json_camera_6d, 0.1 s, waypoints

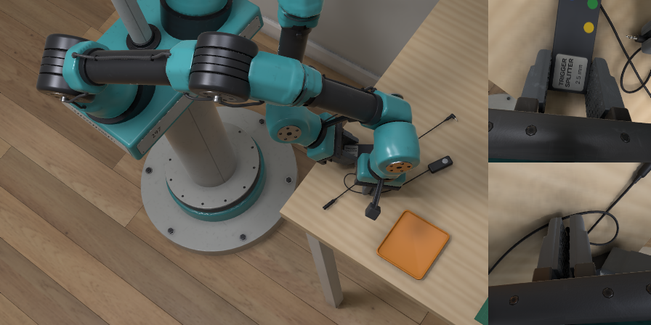R 271 50 1631, -13 40 91, -99 -14 -8, 6. L 231 -27 1676, 76 34 56, -10 91 -41, 35. Camera 1539, -17 -43 -89
{"right": {"position": [0.271, 0.050, 1.631], "rotation": [-0.092, 0.905, -0.416, -0.988, -0.136, -0.077], "gripper": 0.006}, "left": {"position": [0.231, -0.027, 1.676], "rotation": [0.647, -0.254, -0.719, -0.100, 0.906, -0.410], "gripper": 0.035}}

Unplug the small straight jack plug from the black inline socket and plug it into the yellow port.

{"right": {"position": [0.271, 0.049, 1.633], "rotation": [-0.097, 0.903, -0.418, -0.988, -0.137, -0.066], "gripper": 0.000}, "left": {"position": [0.231, -0.026, 1.676], "rotation": [0.648, -0.258, -0.716, -0.095, 0.906, -0.413], "gripper": 0.026}}
